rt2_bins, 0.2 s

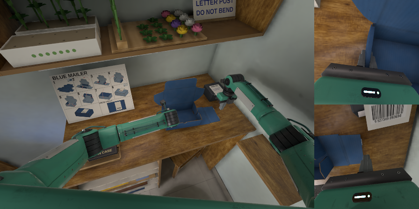R 718 -367 63, -5 -1 -100, 33 -94 0, 0. L 633 -7 23, 54 14 -83, 24 -97 -1, 9. Base. Camera 134 3 744, 65 4 -76, 7 -100 0

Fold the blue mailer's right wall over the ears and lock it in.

0 129 126 100 128 129 125 254 128 128 128 128 128 128 237 128 128 128
